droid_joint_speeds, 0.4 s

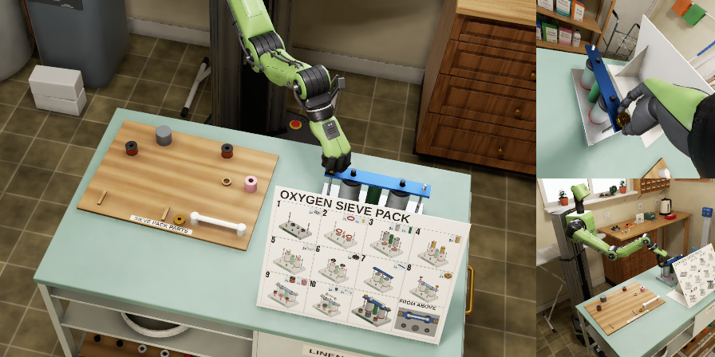R joints 52 -6 69 -85 -6, 711 -89 152, 0 0 -100, 99 17 0, 8, tips 3 31 125, 27 62 126, 7 45 70, -10 42 62. Torso joints 706. Base. Camera 1708 -687 1500, -58 25 -78, 35 94 4

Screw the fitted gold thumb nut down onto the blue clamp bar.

[0.00, 0.00, 0.01, 0.00, 0.00, 1.00, 0.014, 0.002, -0.005, -0.014, 0.003, -0.002, 0.000, 0.000, 0.000, 0.000, 0.000, 0.000, 0.000, 0.000, 0.000, 0.000]
